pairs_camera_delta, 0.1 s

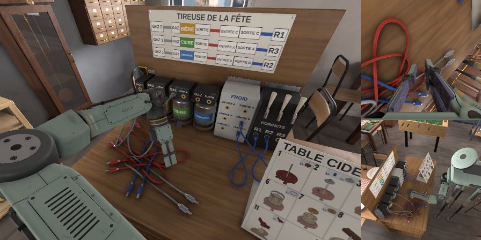R -44 155 606, 22 95 24, 42 13 -90, 18. Base. Camera 563, 0 -78 -63

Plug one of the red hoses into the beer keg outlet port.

position x=+0 y=+3 z=+3 | base forward=+0 left=+0 turn_left=+0.0
